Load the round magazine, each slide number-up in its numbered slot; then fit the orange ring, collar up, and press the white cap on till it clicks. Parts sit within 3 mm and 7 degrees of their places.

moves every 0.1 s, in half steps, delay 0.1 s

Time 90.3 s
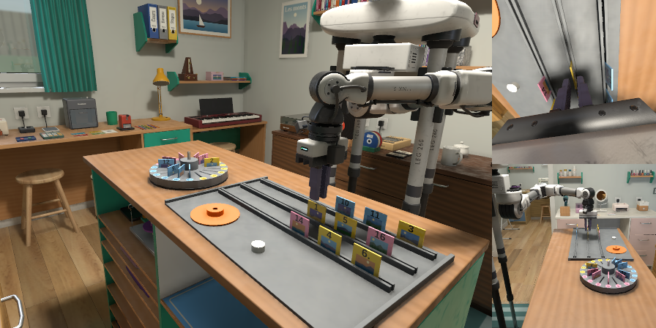C517 R541566411500600500580500560014e631506424

R500538500
R500528500
R500516500
hold
hold
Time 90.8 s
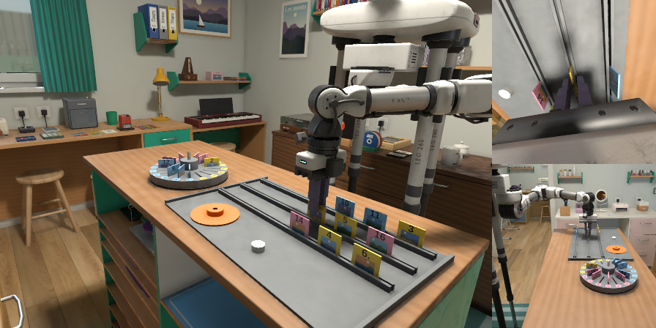C517 R541572411500600500580500560014e631509423

R500500500500500500486
hold
hold
hold
hold
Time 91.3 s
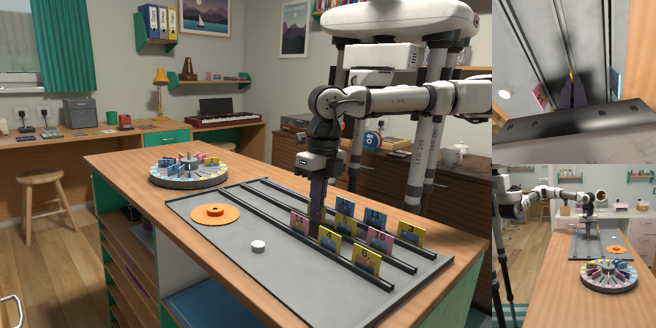C517 R541572411500600500580500560002e631509423

hold
hold
R500496500
R500490500
R500476500
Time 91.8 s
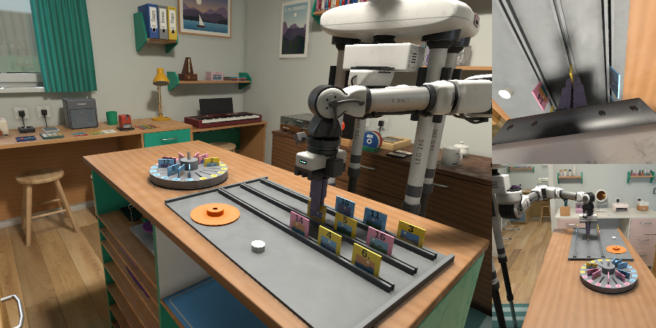C517 R541571411500600500580500560002e631509423

R499460501
R494436508500502500500
R488418519500506500500
R471416539500516500500
R456430558500526500500
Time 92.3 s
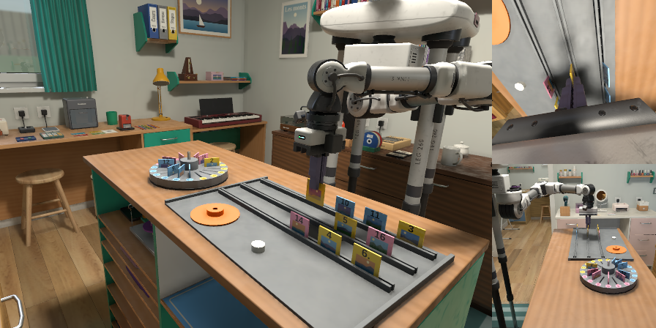C517 R538555414500600500583500556002e628501424

R445454570500534500500
R443472575500538500500
R442486576501540499500
R440494577500542500500
R440500577500542500500
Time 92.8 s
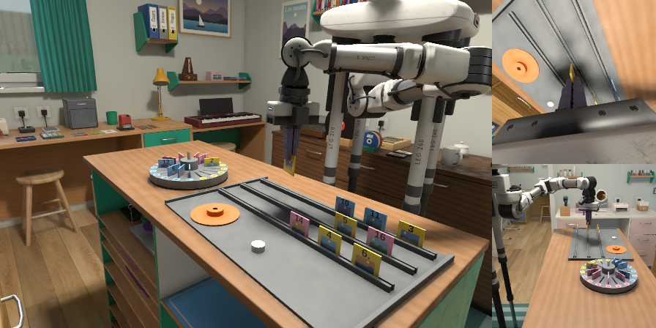C517 R524548433500600500596500527002e614497421

R443500577501540501500
R443500577501540501500
R442500576500540500500
R440500577500540500500
R442500576500540500500
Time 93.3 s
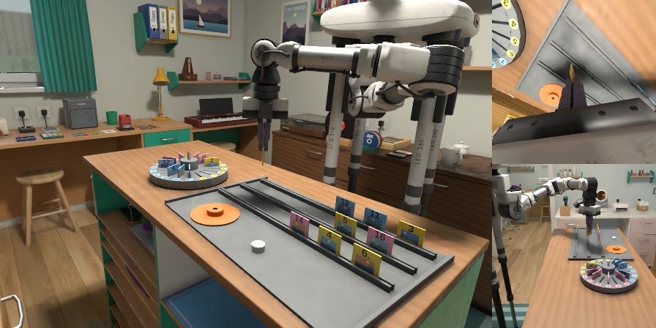C517 R509548452500600500600500492002e594497421

R443500577501540501500
R442500576500540500500
R442500576500540500500
R442500576500540500500
R443500577501540501500
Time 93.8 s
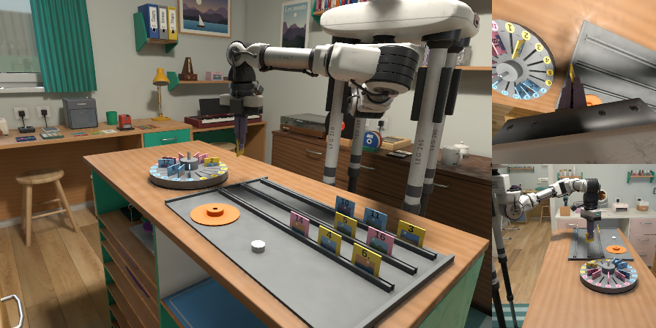C517 R495548471500600500591500458002e573497425

R442500576500540500500
R442502576500540500500
R440504577500540500500
R437510583501536501500
R437518583501530501500
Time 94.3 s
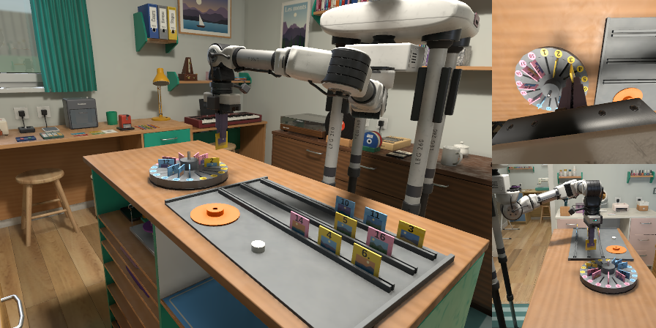C517 R480549491501600500571500430002e551498435

R446530572500518503500
R459542553499510501500
R478552530
R491558511
R499546501
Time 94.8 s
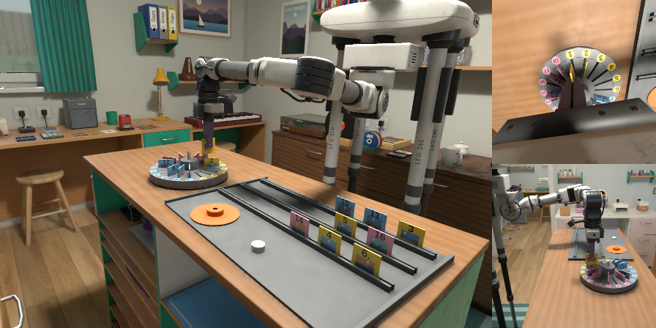C517 R472560502500600500564500423002e540504442

R500532500
hold
R501506499
hold
hold
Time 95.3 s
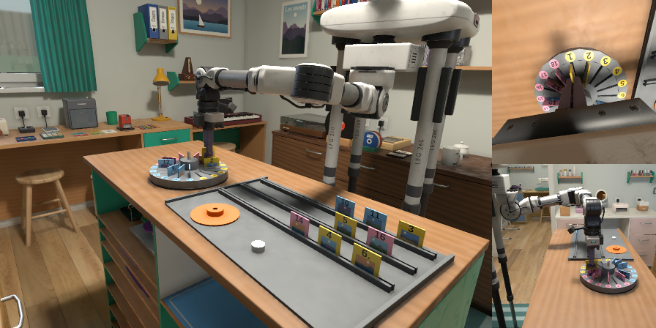C517 R472564502500600500564500423002e540506442

hold
R500504500
R500512500500498500500
R500520500
R500522500
R500522500
R500522500
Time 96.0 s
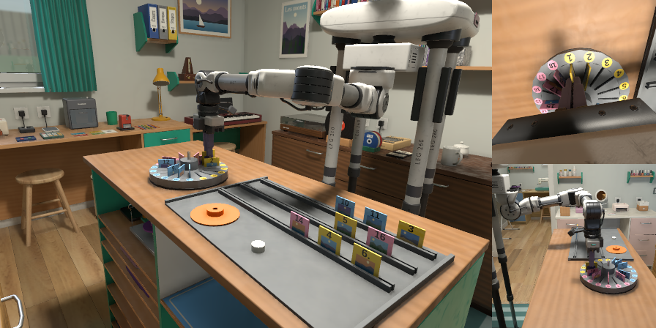C517 R472568502500600500565500424002e539508442

R500518500
R500514500
R500508500
hold
hold
